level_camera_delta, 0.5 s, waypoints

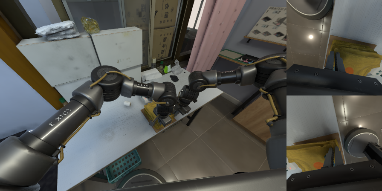R 220 562 375, -13 99 2, 48 9 -87, 6. L 111 562 311, 5 99 13, -51 -8 86, 6. Base. Camera 653, 0 71 70, 100 0 0

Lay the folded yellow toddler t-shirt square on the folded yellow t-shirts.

R504500495499500499515 L504501495498500499516
